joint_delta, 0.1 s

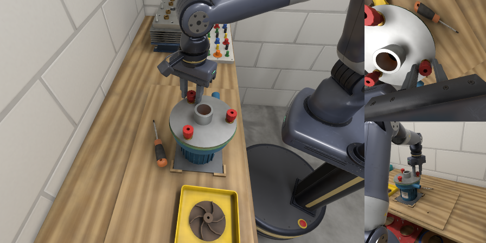R joints -41 38 65 0 77 130, 454 343 210, 0 0 -100, 100 1 0, 35. Torso joints 518. Base. Camera 262 693 596, 33 -52 -78, -85 -53 0

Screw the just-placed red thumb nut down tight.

R500497491500513498500 B500500500
